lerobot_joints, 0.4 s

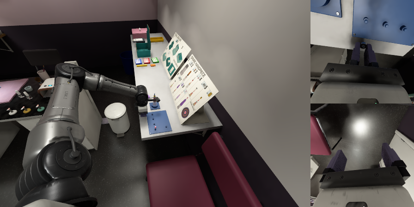R joints 23 62 -32 103 64 -90 26, 443 -439 21, 0 0 -100, 0 -100 0, 94. L joints 39 92 -68 104 84 -62 -1, 342 571 33, 0 0 -100, -27 -96 0, 15. Torso joints 311. Base. Head 65 46. Camera 194 73 662, 30 63 -72, 91 -43 0
{"right_j1.pos": 23.2, "right_j2.pos": 62.1, "right_j3.pos": -31.8, "right_j4.pos": 103.3, "right_j5.pos": 63.8, "right_j6.pos": -90.4, "right_j7.pos": 26.3, "right_grip.pos": 100, "left_j1.pos": 38.6, "left_j2.pos": 92.1, "left_j3.pos": -67.6, "left_j4.pos": 104.1, "left_j5.pos": 84.1, "left_j6.pos": -61.7, "left_j7.pos": -1.5, "left_grip.pos": 16, "t1.pos": 311.3, "forward.pos": 0.0, "left.pos": 0.0, "turn_left.pos": 0.0, "pan.pos": 64.8, "tilt.pos": 46.0}

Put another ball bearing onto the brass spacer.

{"right_j1.pos": 23.2, "right_j2.pos": 62.1, "right_j3.pos": -31.8, "right_j4.pos": 103.3, "right_j5.pos": 63.8, "right_j6.pos": -90.4, "right_j7.pos": 26.3, "right_grip.pos": 100, "left_j1.pos": 45.6, "left_j2.pos": 90.1, "left_j3.pos": -58.1, "left_j4.pos": 97.2, "left_j5.pos": 88.6, "left_j6.pos": -77.8, "left_j7.pos": -8.2, "left_grip.pos": 0, "t1.pos": 311.3, "forward.pos": -0.2, "left.pos": 0.0, "turn_left.pos": 0.0, "pan.pos": 64.8, "tilt.pos": 46.0}
